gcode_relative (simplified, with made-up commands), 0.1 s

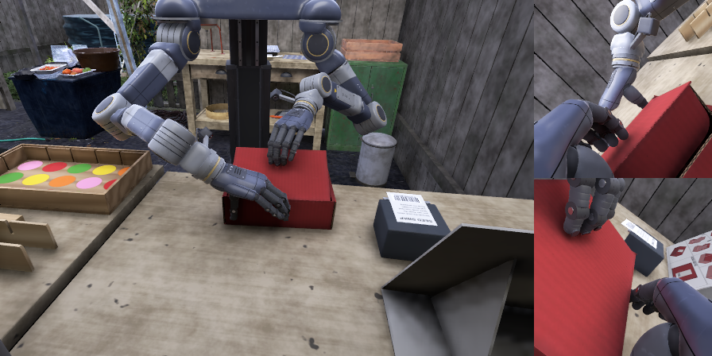R 536 -5 48, -4 26 -97, 19 95 25, 96, tips 14 -12 123, 21 106 124, 4 106 126, -13 107 121, -27 102 104. L 410 55 114, 36 -21 -91, -76 50 -42, 56, tips 15 -11 124, 21 -82 125, 4 -82 125, -12 -83 121, -27 -84 109. Base. Camera 1084 -45 445, -87 9 -49, 9 100 2

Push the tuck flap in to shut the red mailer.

T1 M100 (thumb) 1.2 -0.2 0.0
T2 G91 G1 X-1.1 Y0.0 Z-1.1 A-0.6 B-0.2 C0.0 S51.9
T2 M100 (thumb) -0.1 -1.7 0.0
